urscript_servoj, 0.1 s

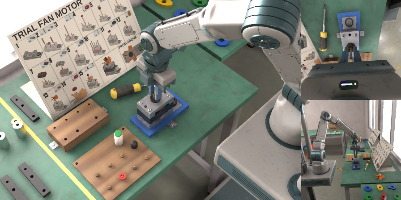R joints -80 30 -57 121 36 47 92, 402 230 125, 0 1 -100, -100 1 0, 15. Torso joints 496. Base. Camera -168 802 1117, 45 -43 -78, -69 -72 0
servoj([-1.3941, 0.5173, -0.9885, 2.1203, 0.6215, 0.8166, 1.6026])
rq_move(221)
set_torso([0.496])
set_base([0.000, 0.000, 0.0000])

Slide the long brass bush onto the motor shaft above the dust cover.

servoj([-1.3941, 0.5181, -0.9882, 2.1198, 0.6216, 0.8167, 1.6029])
rq_move(186)
set_base([0.000, 0.000, -0.0002])
